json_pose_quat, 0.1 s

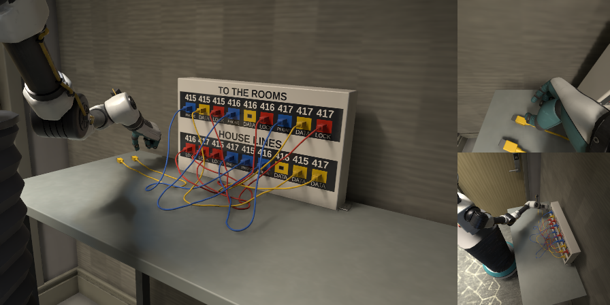R 706 -247 902, 45 27 -85, 56 -83 3, 15, tips 15 26 124, 15 67 125, 6 44 74, -9 40 66, -22 39 59. Base. Camera -528 -506 1219, 97 -2 -26, -2 -100 3
{"arm": {"position": [0.706, -0.247, 0.902], "rotation": [0.067, -0.918, -0.284, -0.267], "gripper": 0.015, "thumb": [0.015, 0.026, 0.124], "index": [0.015, 0.067, 0.125], "middle": [0.006, 0.044, 0.074], "ring": [-0.009, 0.040, 0.066], "little": [-0.022, 0.039, 0.059]}, "base": [0.000, 0.000, 0.000]}

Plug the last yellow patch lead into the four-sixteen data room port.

{"arm": {"position": [0.699, -0.241, 0.908], "rotation": [0.063, -0.918, -0.285, -0.270], "index": [0.015, 0.068, 0.125], "middle": [0.006, 0.043, 0.074]}, "base": [-0.001, 0.000, 0.000]}
